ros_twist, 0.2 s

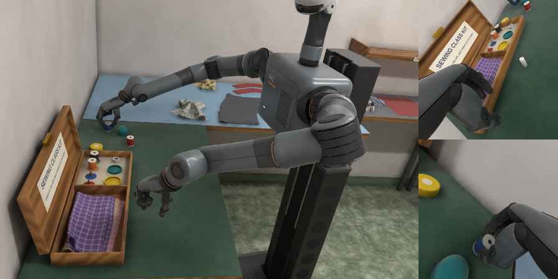R 640 -530 834, 10 -2 -99, 99 -6 10, 21, tips 17 26 123, 25 64 124, 6 64 124, -13 41 58. L 553 184 937, 1 1 -100, -65 76 0, 40, tips 17 -19 124, 26 -75 125, 6 -75 125, -13 -40 67. Camera 715 984 1625, -31 -82 -48, -95 29 12

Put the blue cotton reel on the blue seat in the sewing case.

right_twist: {linear: {x: -0.004, y: -0.001, z: 0.047}, angular: {x: 0.00, y: 0.00, z: 0.00}}
right_gripper: {position: 0.007}
right_thumb: {thumb_x: 0.000, thumb_y: 0.000, thumb_z: 0.000}
right_index: {index_x: 0.000, index_y: 0.000, index_z: 0.000}
right_middle: {middle_x: 0.000, middle_y: 0.000, middle_z: 0.000}
right_ring: {ring_x: 0.000, ring_y: 0.000, ring_z: 0.000}
left_twist: {linear: {x: 0.000, y: 0.000, z: 0.000}, angular: {x: 0.00, y: 0.00, z: 0.00}}
left_gripper: {position: 0.040}
left_thumb: {thumb_x: 0.000, thumb_y: 0.000, thumb_z: 0.000}
left_index: {index_x: 0.000, index_y: 0.000, index_z: 0.000}
left_middle: {middle_x: 0.000, middle_y: 0.000, middle_z: 0.000}
left_ring: {ring_x: 0.000, ring_y: 0.000, ring_z: 0.000}
